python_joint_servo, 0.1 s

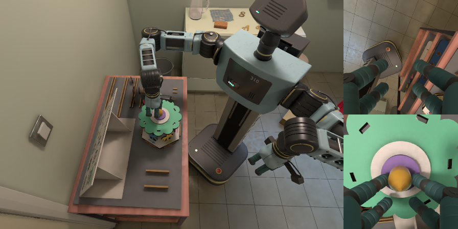R joints 87 58 -78 114 -87 100 -161, 433 -224 189, 0 0 -100, 81 59 0, 25, tips 18 -21 132, 19 20 131, -19 19 131, -19 -20 131. L joints 115 67 -84 122 -66 109 34, 359 250 307, 0 0 -100, 91 -41 0, 33, tips 19 25 131, 19 -25 131, -19 -25 131, -19 25 131. Torso joints 731. Base. Camera 717 186 936, -37 -39 -84, -72 69 0
right.servo_j([1.525, 1.018, -1.356, 1.982, -1.520, 1.740, -2.805])
right.gripper.move(0.025)
right.move_thumb(0.018, -0.021, 0.132)
right.move_index(0.019, 0.020, 0.131)
right.move_middle(-0.019, 0.019, 0.131)
right.move_ring(-0.019, -0.020, 0.131)
left.servo_j([2.012, 1.178, -1.469, 2.122, -1.145, 1.903, 0.602])
left.gripper.move(0.033)
left.move_thumb(0.019, 0.025, 0.131)
left.move_index(0.019, -0.025, 0.131)
left.move_middle(-0.019, -0.025, 0.131)
left.move_ring(-0.019, 0.025, 0.131)
torso.move(0.731)
base.move(0.000, 0.000, 0.000)

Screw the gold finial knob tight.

right.servo_j([1.524, 1.017, -1.357, 1.981, -1.522, 1.738, -2.805])
right.gripper.move(0.009)
right.move_thumb(0.018, -0.017, 0.129)
right.move_index(0.019, 0.012, 0.128)
right.move_middle(-0.019, 0.013, 0.128)
right.move_ring(-0.019, -0.014, 0.128)
left.servo_j([2.011, 1.178, -1.470, 2.120, -1.146, 1.903, 0.601])
left.move_thumb(0.019, 0.024, 0.131)
left.move_ring(-0.019, 0.024, 0.130)
